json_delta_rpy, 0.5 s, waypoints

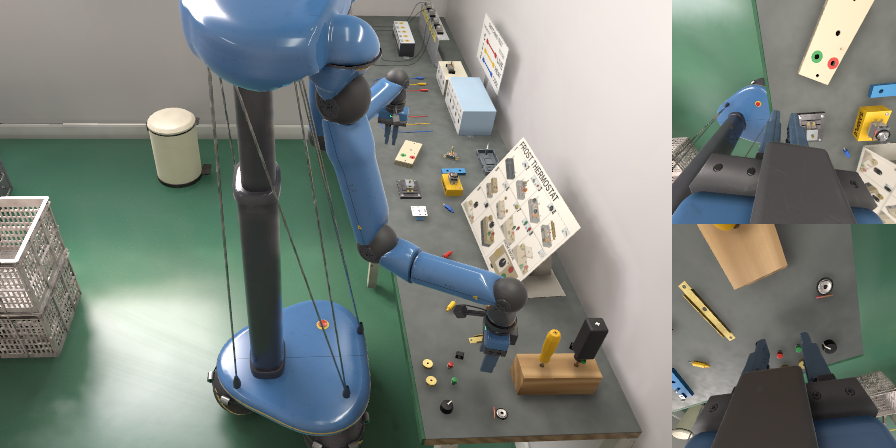R 430 -468 99, 0 1 -100, -22 -98 0, 46. L 310 405 133, 0 0 -100, 96 -27 0, 13. Base. Camera -22 -1278 1246, 7 75 -66, 100 -6 4

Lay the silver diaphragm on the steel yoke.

{"right": {"position": {"x": 30.9, "y": -88.8, "z": -52.9}, "rotation": {"roll": -0.1, "pitch": -0.3, "yaw": 0.5}}, "left": {"position": {"x": -1.3, "y": 2.5, "z": 1.4}, "rotation": {"roll": 0.2, "pitch": 0.1, "yaw": -0.3}}, "base": {"forward": 0.1, "left": 0.0, "turn_left": 0.0}}
